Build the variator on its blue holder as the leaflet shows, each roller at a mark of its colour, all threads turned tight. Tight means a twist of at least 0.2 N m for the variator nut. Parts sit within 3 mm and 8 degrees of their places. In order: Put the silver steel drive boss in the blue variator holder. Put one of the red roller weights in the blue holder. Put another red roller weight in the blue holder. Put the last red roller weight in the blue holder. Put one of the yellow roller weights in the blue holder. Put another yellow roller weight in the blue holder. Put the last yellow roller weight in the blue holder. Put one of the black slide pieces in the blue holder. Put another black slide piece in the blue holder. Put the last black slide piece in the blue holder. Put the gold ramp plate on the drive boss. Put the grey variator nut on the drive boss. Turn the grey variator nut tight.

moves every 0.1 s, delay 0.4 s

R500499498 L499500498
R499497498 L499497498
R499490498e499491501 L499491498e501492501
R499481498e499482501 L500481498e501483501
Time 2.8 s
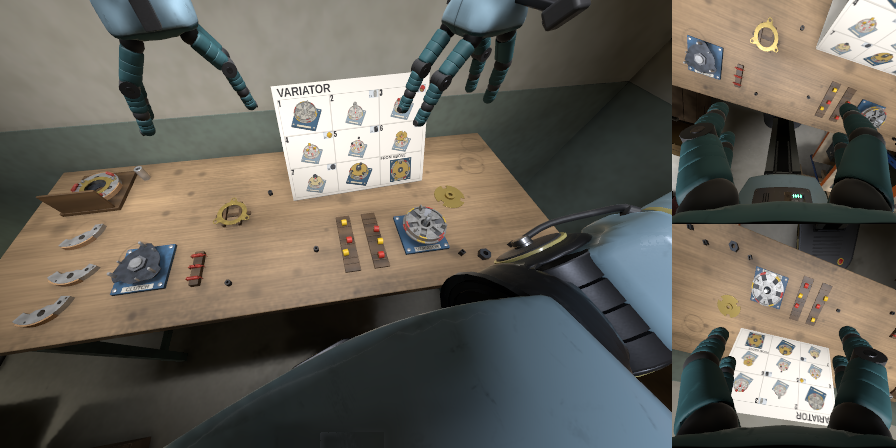C557 R541542334499600500411500455112t519434631i519566631m481566631r481434631e595501281 L453541326500600500589500545112t519566631i519434631m481434631r481566631e427502255

R500472498e499473501 L500472498e502475501
R500466498e498469500 L500466498e502472502
R500466498e498469501 L500466498e502471502
R499467498e498469501 L499467498e502471502
R499469499e499470501 L499469498e501471501
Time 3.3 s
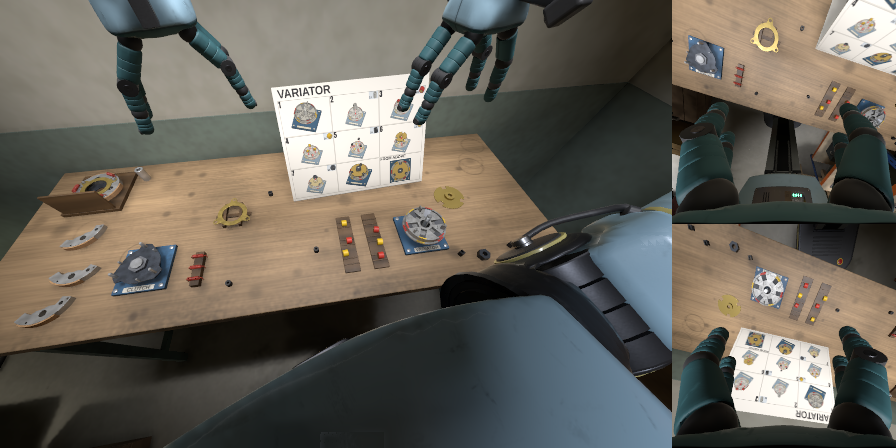C557 R541542334499600500411499455112t519434631i519566631m481566631r481434631e595500281 L453540326500600500589500545112t519566631i519434631m481434631r481566631e427501255

R499471499e499471501 L499471499e500471501
R500476499e501472502 L500476498e498472501
R500484498e502480502 L500484498e498479501
hold
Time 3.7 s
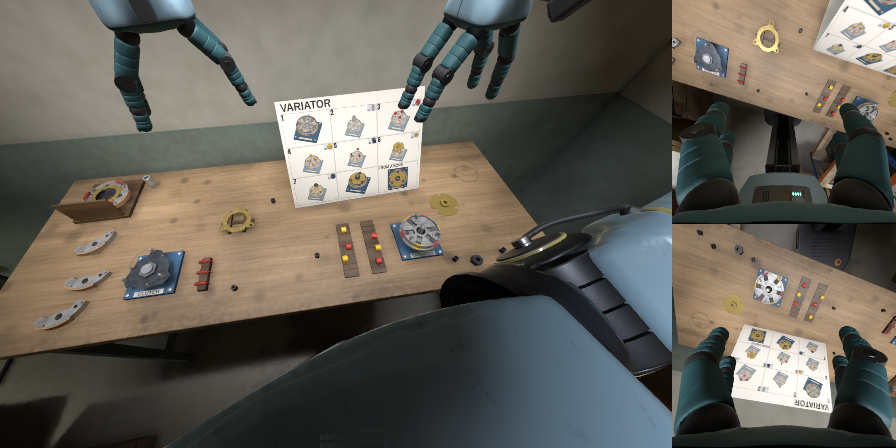C557 R541541334499600500411500455112t519434631i519566631m481566631r481434631e595500281 L453539326500600500589500545112t519566631i519434631m481434631r481566631e428501256

L499497498
hold
hold
hold
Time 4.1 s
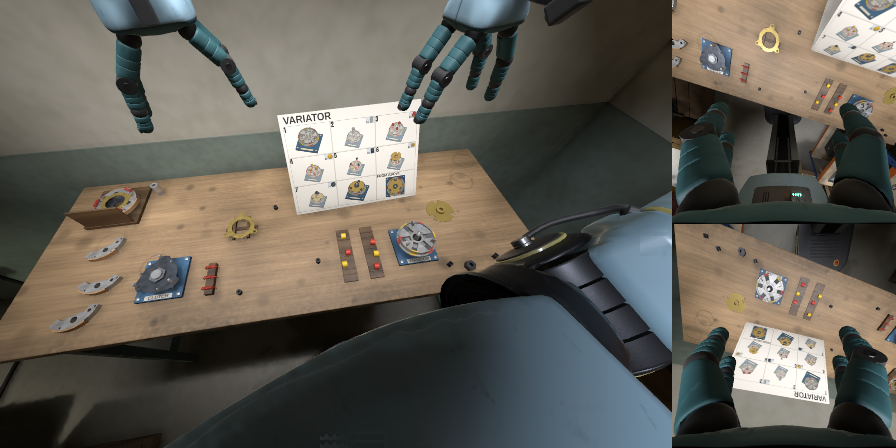C557 R541542334499600500411499455112t519434631i519566631m481566631r481434631e595501281 L453540326500600500589500546112t519566631i519434631m481434631r481566631e427502255

hold
R503501499500501500500
R511507501500504501500
R524517504499508502500e519521502
R535531507498512503500e530537505
R540548508496515504500e537554511
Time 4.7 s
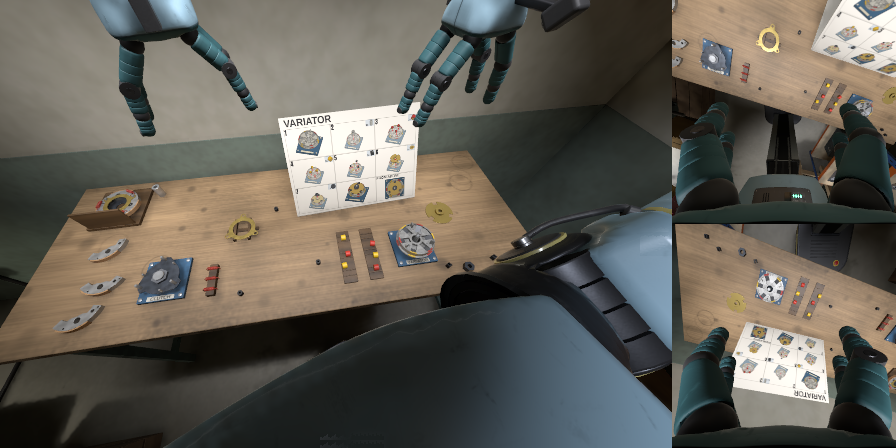C557 R541543334499600500411499455112t519434631i519566631m481566631r481434631e595501281 L453541326500600500589500545112t519566631i519434631m481434631r481566631e427502255

R534565507494514504500e537568517
R518578504493511503500e530579527
R495585501493505501500e519584536
R470583497495499499500e504586547
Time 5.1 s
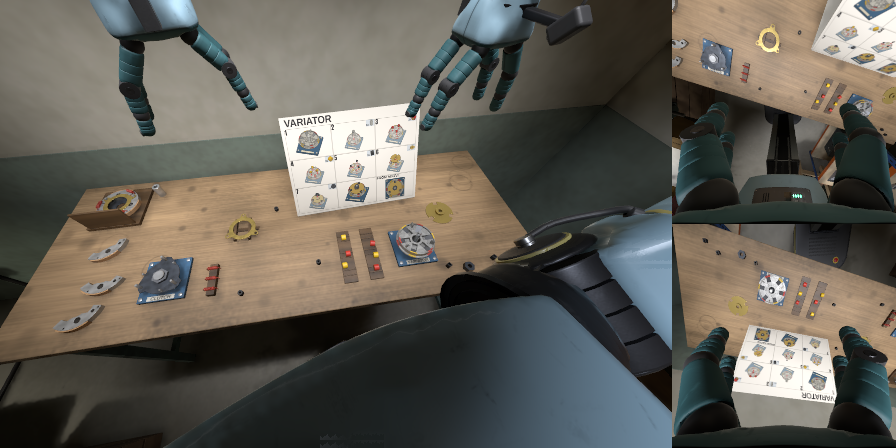C557 R547547335497600499408497461112t519434631i519566631m481566631r481434631e600506281 L453541326500600500589500545112t519566631i519434631m481434631r481566631e427502255

R449574493499493497500e488580554
R437560490503488496500e475569556
R434545488507486495500e467553552 Le500498501
R440531487509486496500e465537544
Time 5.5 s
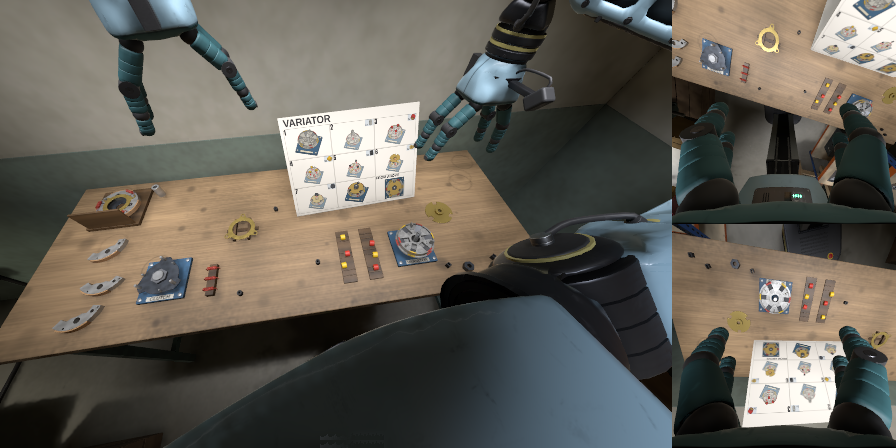C557 R554568338492599493404490474112t519434631i519566631m481566631r481434631e610528287 L452541326500600500589500545112t519566631i519434631m481434631r481566631e426502255

R452519488509488497500e471523533
R468510491507491498500e479512522
hold
hold
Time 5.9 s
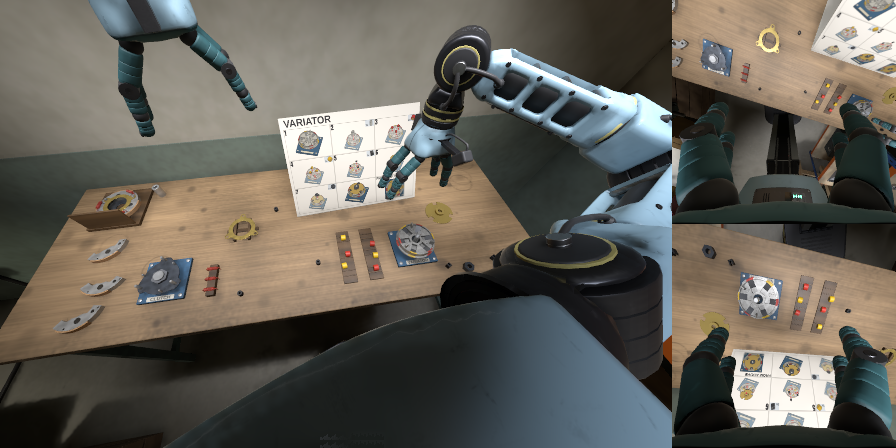C557 R539590336497600492406494465112t519434631i519566631m481566631r481434631e606551303 L452541326500600500589500546112t519566631i519434631m481434631r481566631e426502255

hold
R499499498
hold
hold
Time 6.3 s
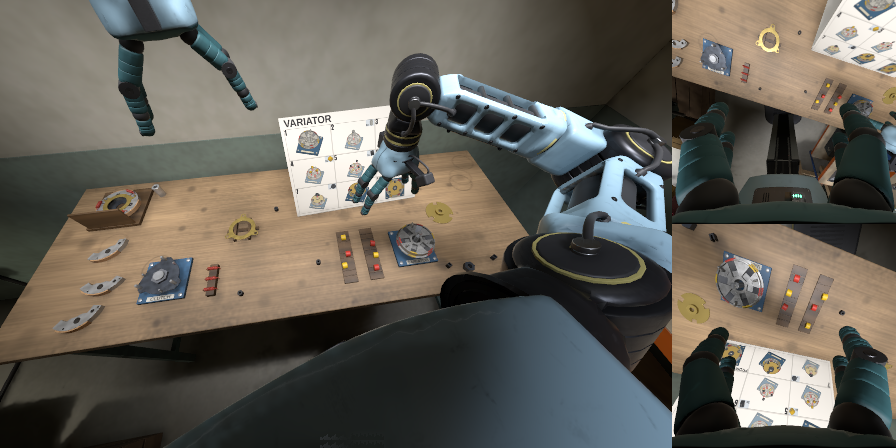C557 R527594333500600500411500455112t519434631i519566631m481566631r481434631e598556311 L453541326500600500589500545112t519566631i519434631m481434631r481566631e427501255

hold
hold
R499499497
hold
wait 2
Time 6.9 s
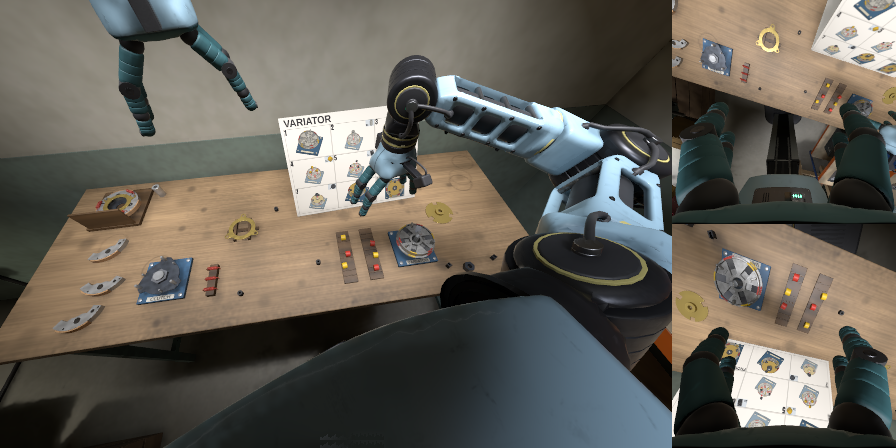C557 R526594333500600500411500455112t519434631i519566631m481566631r481434631e598556312 L453541326500600500589500545112t519566631i519434631m481434631r481566631e427502255

hold
R500499498 B503502503
B509506508
B518511516
B527516524
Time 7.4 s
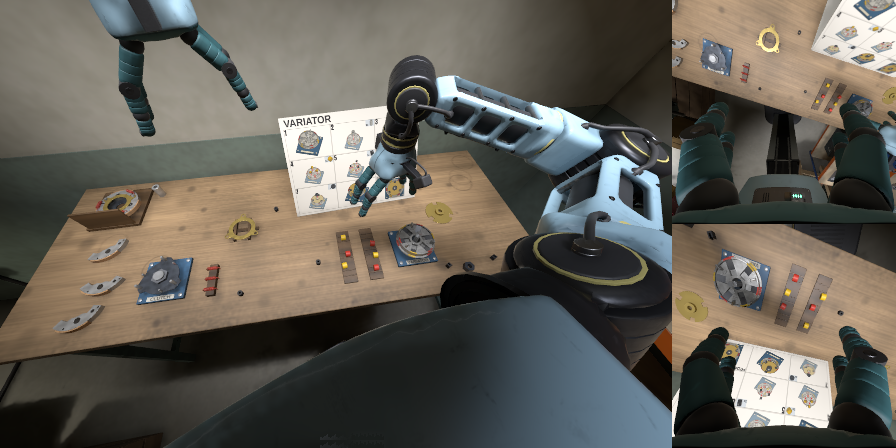C557 R526594333500600500411500455112t519434631i519566631m481566631r481434631e598556312 L453541326500600500589500545112t519566631i519434631m481434631r481566631e427502255

B536521532
B542526538
B547530542
B550532546
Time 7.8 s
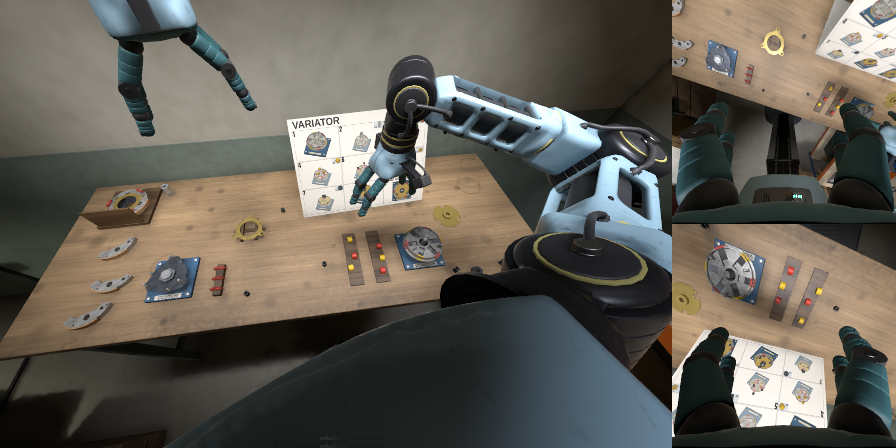C556 R525594333500600500411500455112t519434631i519566631m481566631r481434631e598557311 L452541326499600500589500545112t519566631i519434631m481434631r481566631e426502256

B553534548
B554535549
B554534549
B551533547
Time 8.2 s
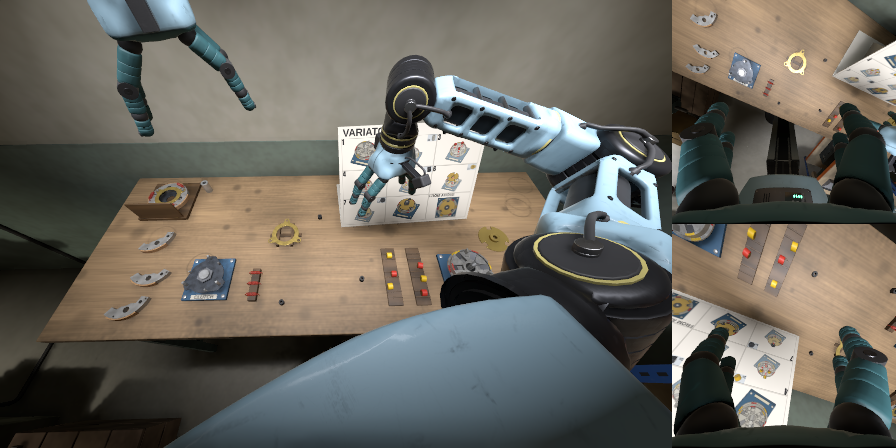C557 R526594333500600500411500455112t519434631i519566631m481566631r481434631e601557309 L452541326500600500589500545112t519566631i519434631m481434631r481566631e429502254

B548531544
B543527539
B537523534
B530518528
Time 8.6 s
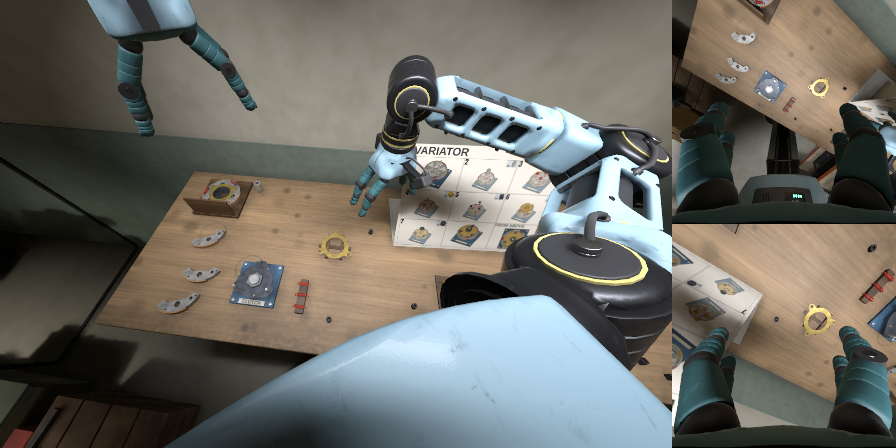C557 R526594332500600500411500455112t519434631i519566631m481566631r481434631e598556311 L453541326500600500589500546112t519566631i519434631m481434631r481566631e427501254

B522514520
B514508512
R502499498
hold
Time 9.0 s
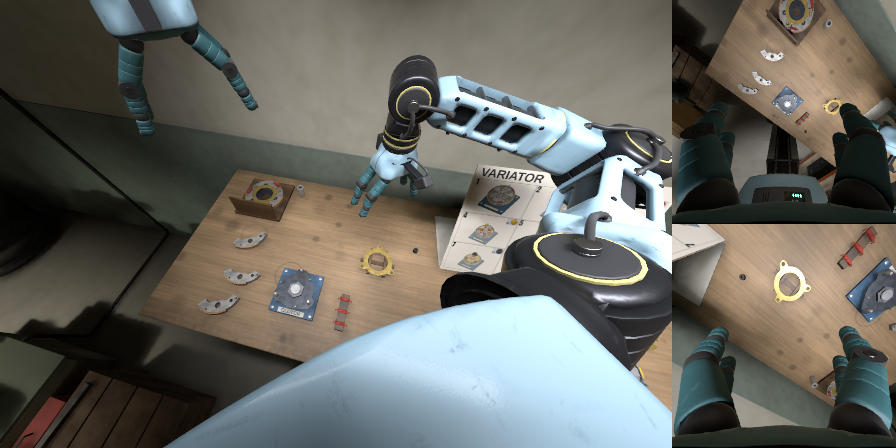C557 R527594332500600500411500455112t519434631i519566631m481566631r481434631e602556309 L453541325500600500589500545112t519566631i519434631m481434631r481566631e430501254

hold
hold
hold
hold
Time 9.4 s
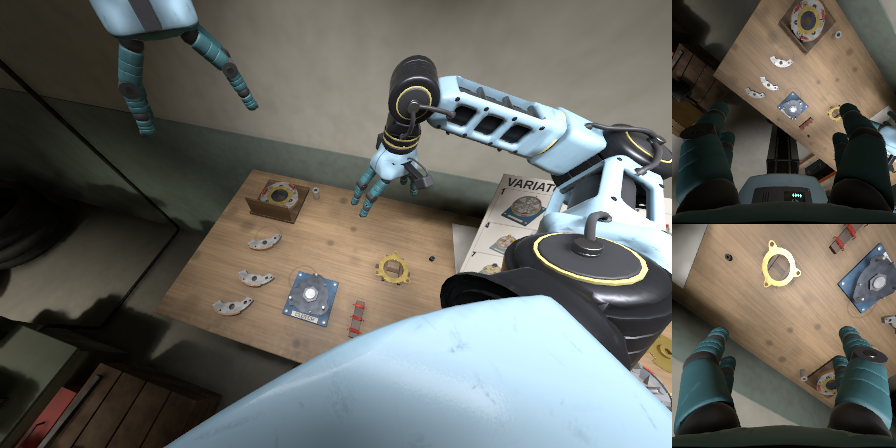C557 R527594332500600500411500455112t519434631i519566631m481566631r481434631e599556311 L453541325500600500589500545112t519566631i519434631m481434631r481566631e428501254

hold
hold
hold
R493505507502501501500t500508500i500492500m500492500r500508500
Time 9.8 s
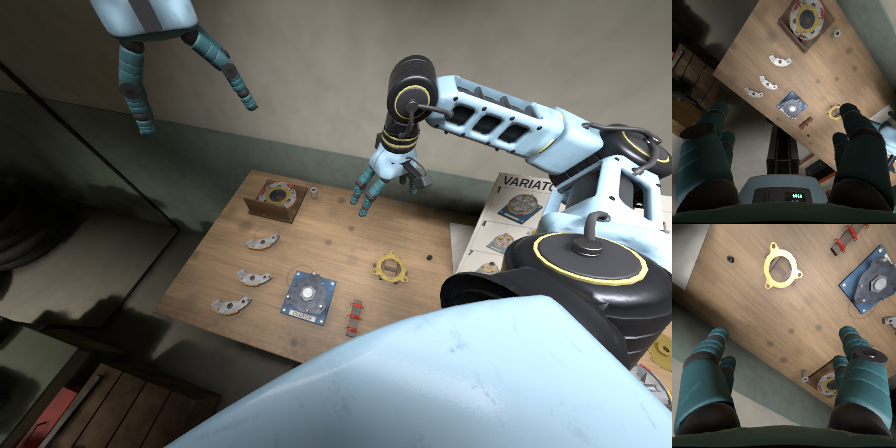C557 R526594333500600500411500455112t519434631i519566631m481566631r481434631e597556312 L452541326500600500589500545112t519566631i519434631m481434631r481566631e427502255

R483511517503502502500t500512500i500488500m500488500r500512500
R471520530506504503500t500511500i500489500m500489500r500511500
R463526540508505504500t500511499i500489499m500489499r500511499
R457531547510506504500t500511500i500489500m500489500r500511500
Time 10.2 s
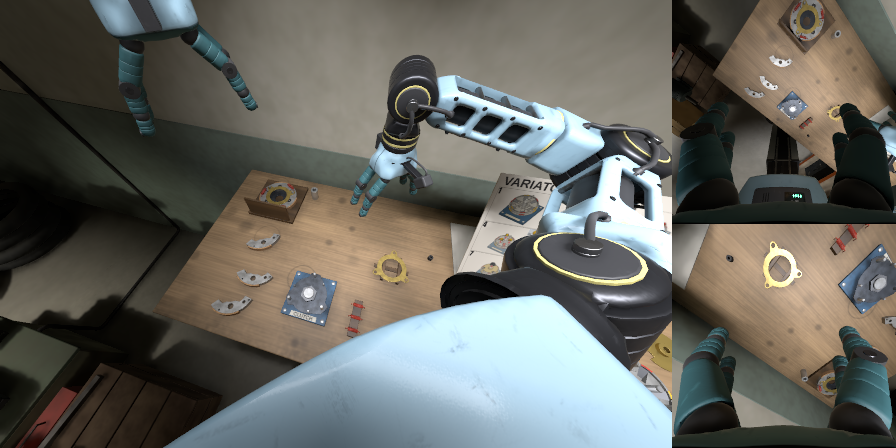C557 R526594333500600500411500455112t519434631i519566631m481566631r481434631e598556312 L453541326500600500589500545112t519566631i519434631m481434631r481566631e427501255

R455533550511506504500t500511500i500489500m500489500r500511500
R454534551511506504500t500512500i500488500m500488500r500512500
R453534551511506504500t500512500i500489500m500489500r500511500
R452534552512506504500t500512500i500489500m500489500r500511500 L499500498
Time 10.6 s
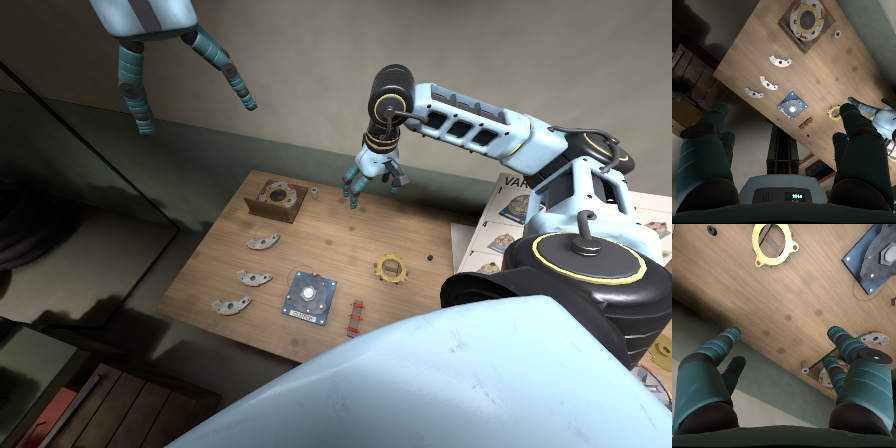C557 R518600342497600505409500458086t519449631i519552631m481552631r481448631e592560316 L453541326500600500589500545112t519566631i519434631m481434631r481566631e427502255

R452534552512506504500t500512500i500488500m500488500r500512500
R452533553513506504500t500505500i500488500m500488500r500512500
R452532553513506504500t500505500i500495500m500495500r500505500
R452530553513506504500t500504500i500494500m500494500r500506500
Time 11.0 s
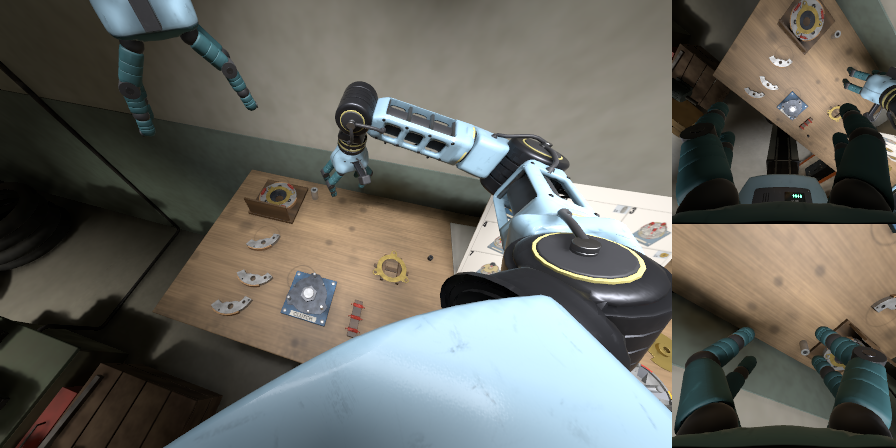C557 R504611358494599515407500464059t519464631i519539631m481539631r481461631e580568322 L453541326500600500589500545112t519566631i519434631m481434631r481566631e427501255

R454528550512506504500t500505499i500495499m500495499r500505499
R462526542511505503500t500510497i500484496m500484496r500516496
R471524531509504502500t500501500i500498500m500498500r500502500
R482521519t500498501
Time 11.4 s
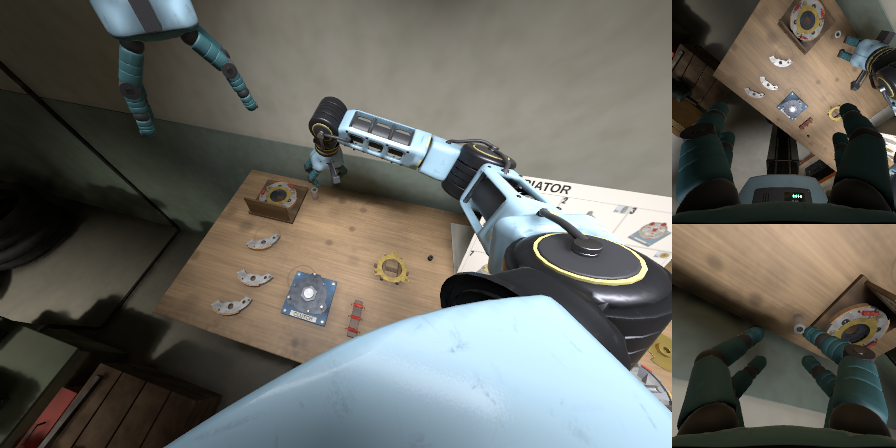C557 R490621375492596526404500470040t519472631i519529631m481529631r481471631e565573325 L453541326500600500589500545112t519566631i519434631m481434631r481566631e427501255

R491517509
hold
Ri500502500m500502500r500498500
hold
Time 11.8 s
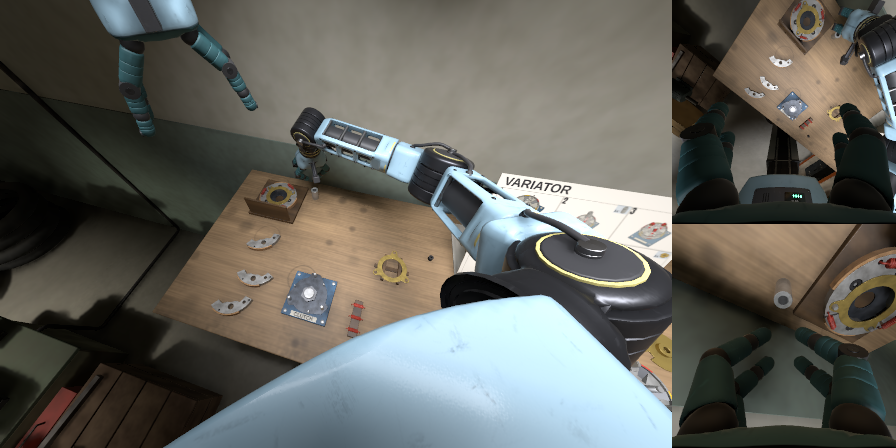C557 R479630388491593536403500475025t519479630i519520630m481520630r481480630e549575326 L453541326500600500589500545112t519566631i519434631m481434631r481566631e427501255

R500500499
hold
hold
hold
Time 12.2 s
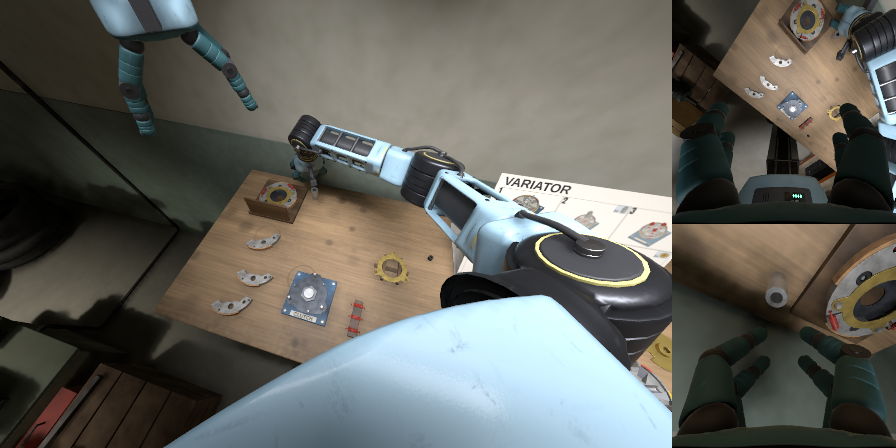C557 R477633390491592538403500476033t519475631i519524631m481524631r481476631e545577326 L453541326500600500589500545112t519566631i519434631m481434631r481566631e427501255

R503497494495500500500
R506495490490500499500
R508494487486500497500
R508497487485500497500
R506502489488500497500
R504506493
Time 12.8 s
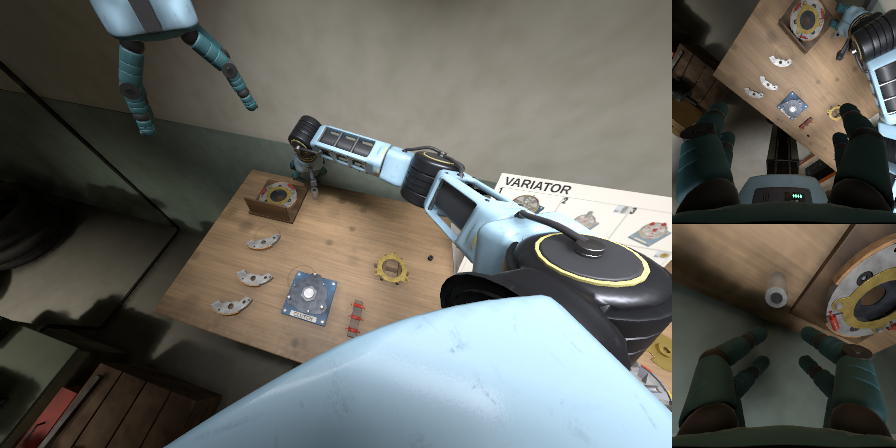C557 R477633390491593536403500476034t519475631i519525631m481525631r481475631e545576326 L453541326500600500589500545112t519566631i519434631m481434631r481566631e427501255

R502506496
hold
hold
hold
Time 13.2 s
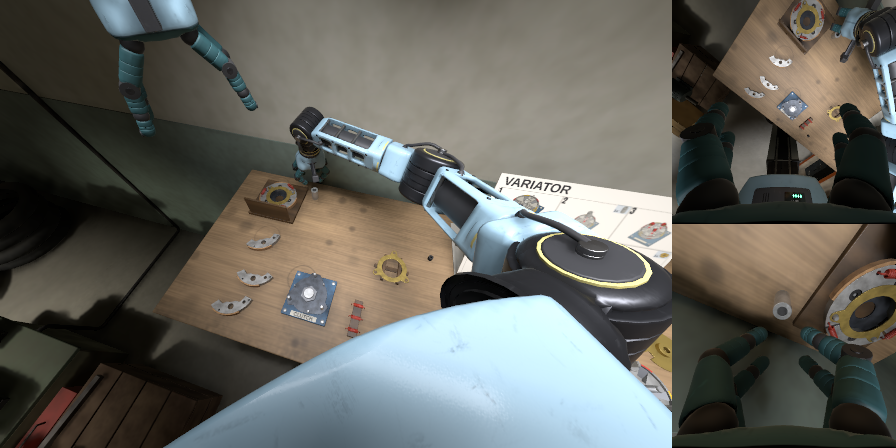C557 R479633386493597524403499476034t519475631i519525631m481525631r481475631e544575326 L453541326500600500589500545112t519566631i519434631m481434631r481566631e427501255

hold
hold
hold
R500508499
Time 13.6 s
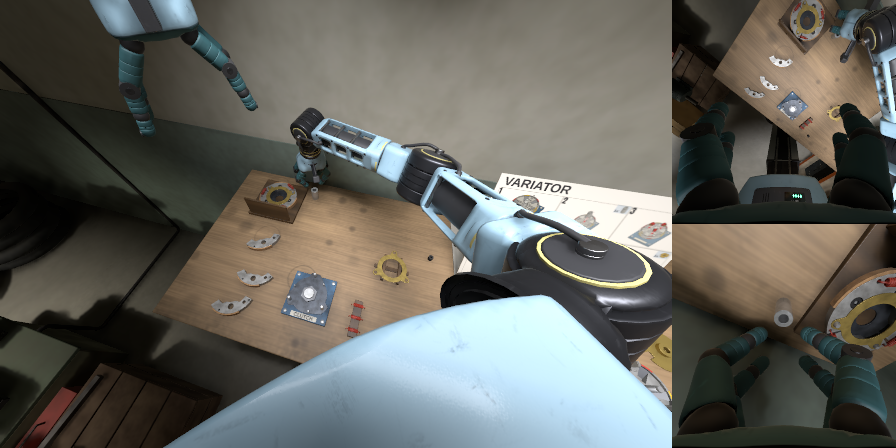C557 R480634386494598521403499476034t519475631i519525631m481525631r481475631e543575326 L453541326500600500589500545112t519566631i519434631m481434631r481566631e427501255

R500516499t500505500i500495500m500495500r500505500
R500522498
R499522498t500505500i500495500m500495500r500505500
R499517498501500500500t500505500i500495500m500495500r500505500
R500512499t500505500i500495500m500495500r500505500
Rt500501500i500495500m500495500r500505500
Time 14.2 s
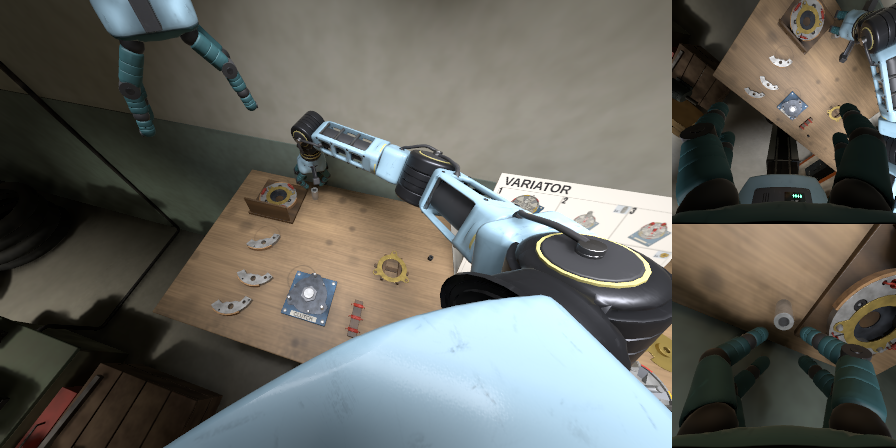C557 R480637386494598521403499476030t519477631i519523631m481523631r481477631e542576325 L453541326500600500589500545112t519566631i519434631m481434631r481566631e427501255

Rt500499500i500500499m500495500r500505500
Rm500495500r500505500
Rm500495500r500505500
Rm500495500r500505500
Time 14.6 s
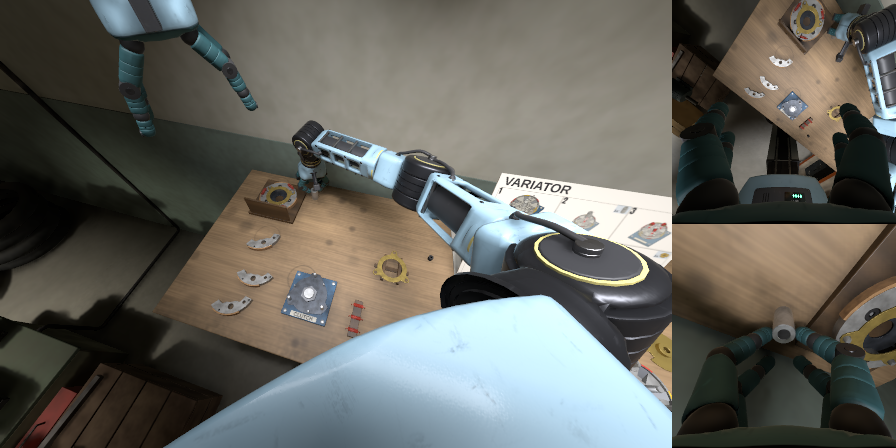C557 R480643386494598521403500476020t519482632i519519632m481517631r481483631e541578324 L453541326500600500589500545112t519566631i519434631m481434631r481566631e427501255

Ri500501500m500495500r500505500
Rm500495500r500505500
R500499498m500495500r500505500
Rt500502499m500499499r500501499
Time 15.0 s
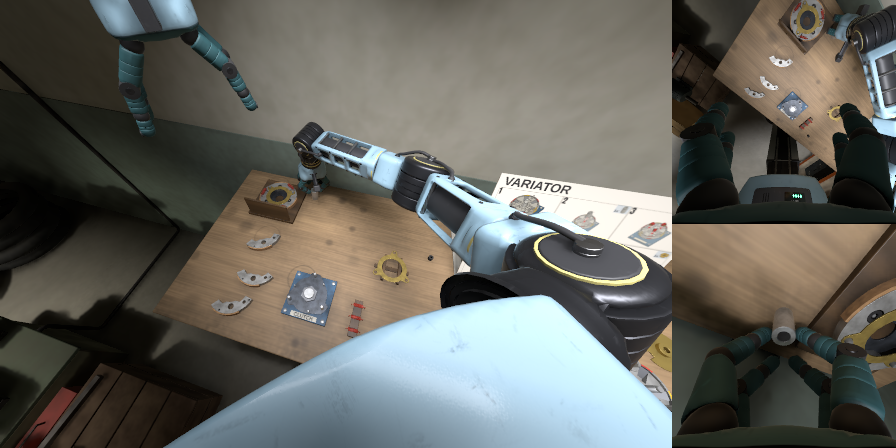C557 R480643386494598521403500476022t519481632i519519631m481512631r481488631e541578324 L453541326500600500589500545112t519566631i519434631m481434631r481566631e427501255

Rt500508498i500492498m500492496r500508496
Rt500512496i500484495m500485492r500515492
Rt500514495i500480493m500482490r500518490
Rt500512495
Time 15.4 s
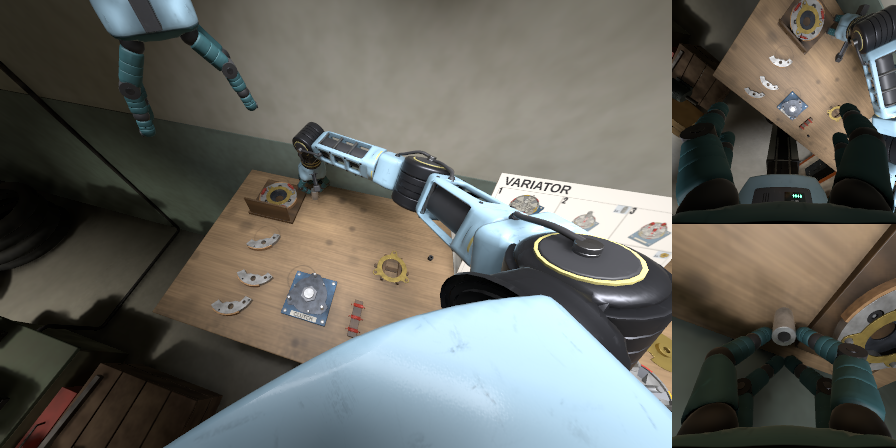C557 R480643386494598521403500476023t519481632i519520631m481507631r481493631e541578324 L453541326500600500589500545112t519566631i519434631m481434631r481566631e427501255

Rt500512495
Rt500510496i500484494m500486493r500514493
Rt500506498i500490497m500492496r500508496
Rt500504499i500492498m500493497r500507497
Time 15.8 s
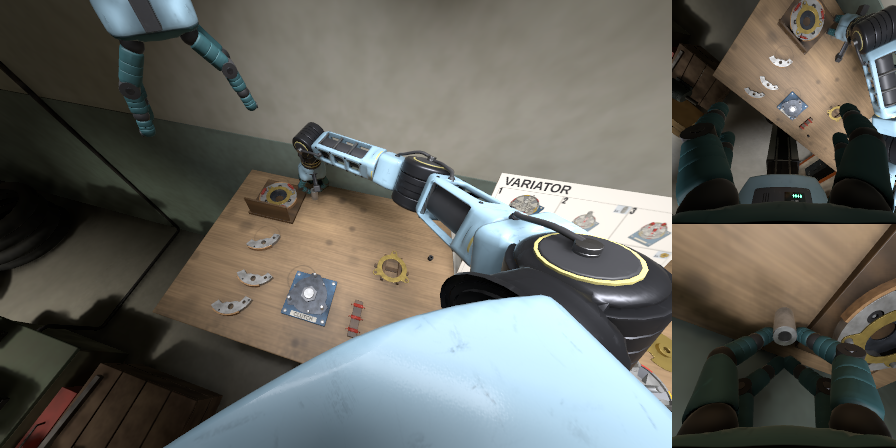C557 R480643386494598521403500476017t519484631i519518630m481505630r481495630e541578324 L453541326500600500589500545112t519566631i519434631m481434631r481566631e427501255

hold
Rr500507497
hold
hold
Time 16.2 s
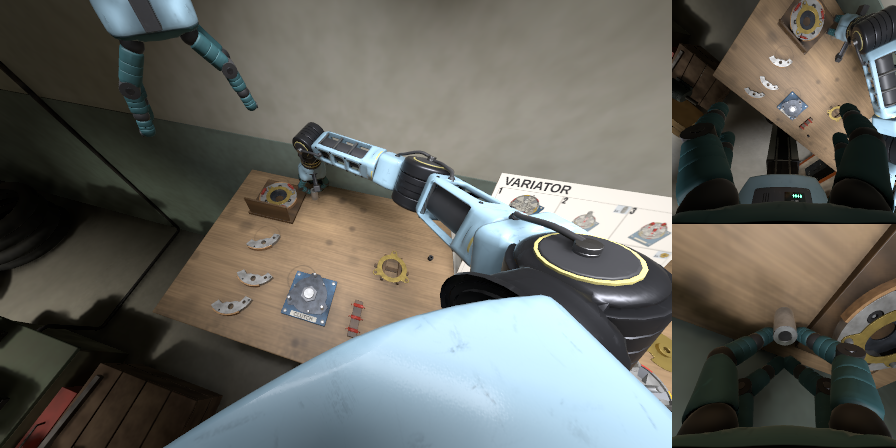C557 R480643386494598521403500476018t519484630i519518631m481506630r481494630e541578324 L453541326500600500589500545112t519566631i519434631m481434631r481566631e427501255

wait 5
R500494498
R501487497500499500500
R505474491500493500500
R512462483500484500500
R521451470500471500500t500506498i500490496r500508496
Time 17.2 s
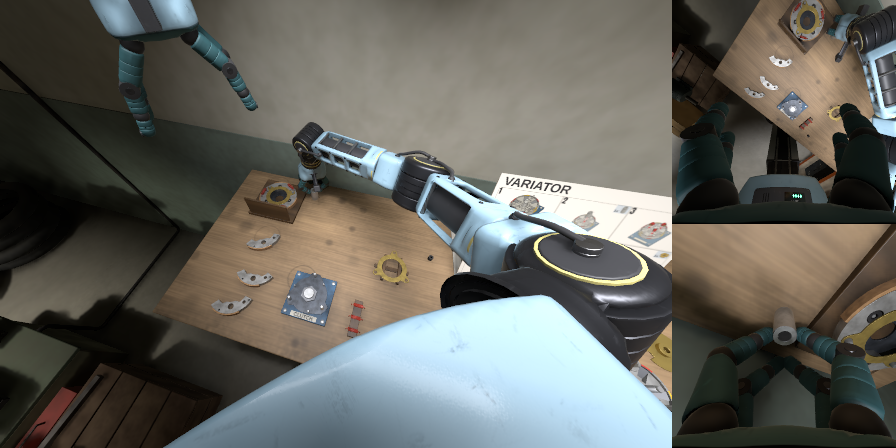C557 R480643386494598521403500476019t519484631i519519631m481506630r481494630e541578324 L453541326500600500589500545112t519566631i519434631m481434631r481566631e427501255

R529444460500460500500t500507498i500488496m500490496r500510496
R534440452500453499500t500509497i500486495m500488494r500512494e566480500
R536439449500449499500t500510496i500485494m500486493r500514493e564476496
R536439447499447499500t500511496i500483493m500485492r500515492
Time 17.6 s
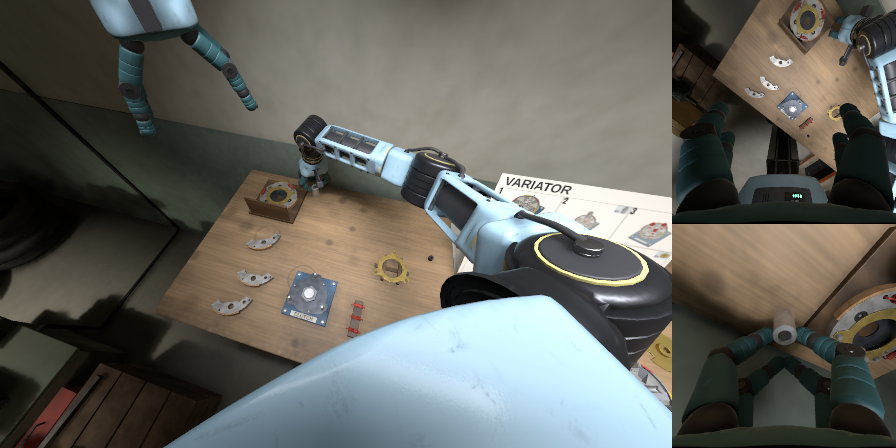C557 R482636383492597521405500468019t519484631i519519631m481506630r481494630e546577325 L453541326500600500589500545112t519566631i519434631m481434631r481566631e427501255

R536439447499447499500t500512495i500481492m500483491r500517491
R536438447499447499500
R535440448499448499500
R532446453499453499500t500511496
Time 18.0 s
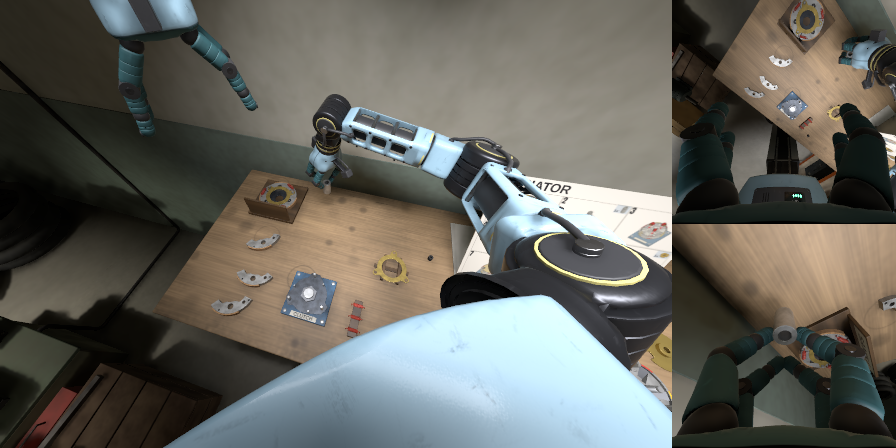C557 R491618370484597517430501428018t519484631i519518631m481506630r481494630e565572326 L453541326500600500589500545112t519566631i519434631m481434631r481566631e427501255

R526455461499460499500
R518469473499473499500
hold
hold
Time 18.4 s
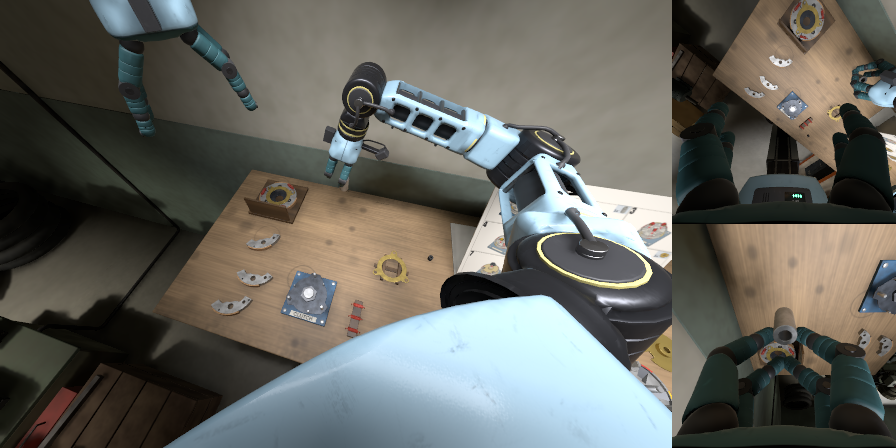C557 R503598353478597505484501401017t519485630i519518631m481505630r481495630e584563321 L453541326500600500589500545112t519566631i519434631m481434631r481566631e427501255

R501496496499497500500
R500498498
hold
hold
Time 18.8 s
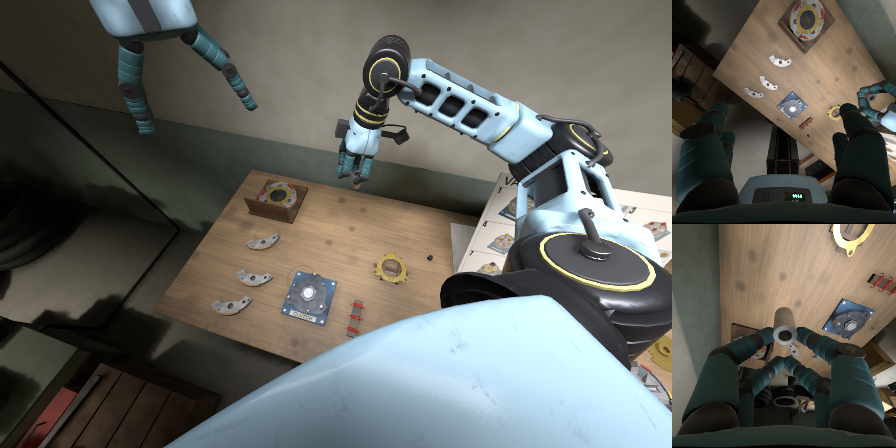C557 R507591346478598500506501400017t519485630i519518631m481505630r481495630e587560320 L453541326500600500589500545112t519566631i519434631m481434631r481566631e427502255

hold
B499499495
B497496487
B495494477
B493491468
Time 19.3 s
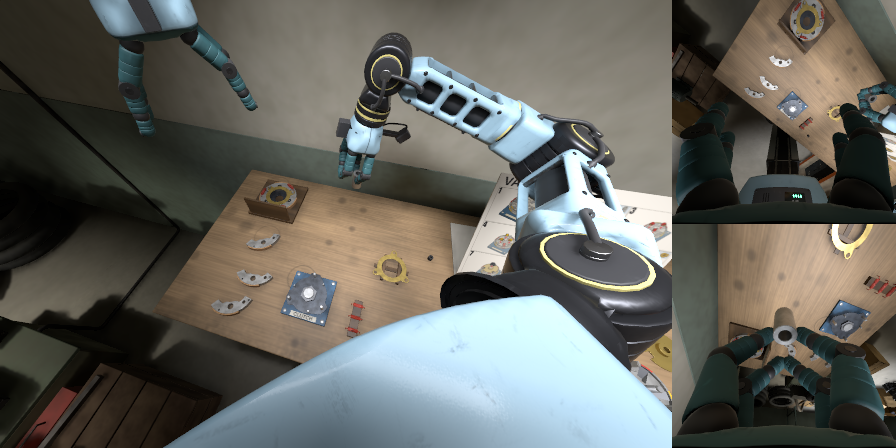C557 R507591346478597499508500400017t519485630i519518631m481505630r481495630e587560319 L453541326500600500589500545112t519566631i519434631m481434631r481566631e427501255

B491489458
B488487450
B486485443
B485483436
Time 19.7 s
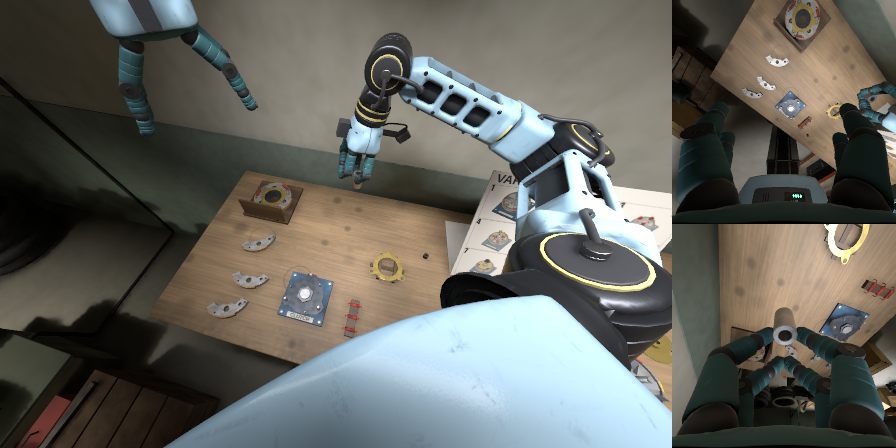C557 R508591346478598498508500400017t519485630i519518631m481505630r481495630e589560319 L453541326500600500589500545112t519566631i519434631m481434631r481566631e428501255

B484482429
B483481424
B481480421
B481479418
